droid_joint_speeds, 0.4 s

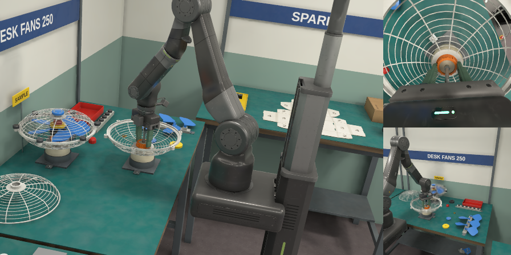R joints 17 36 108 0 35 108, 407 -175 102, 0 0 -100, -82 57 0, 47. Torso joints 491. Base. Camera 60 1419 865, 10 -92 -39, -98 -15 12

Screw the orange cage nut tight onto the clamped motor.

[0.00, 0.00, 0.00, 0.00, 0.01, 0.09, 0.47, 0.000, 0.000, 0.000, 0.000]
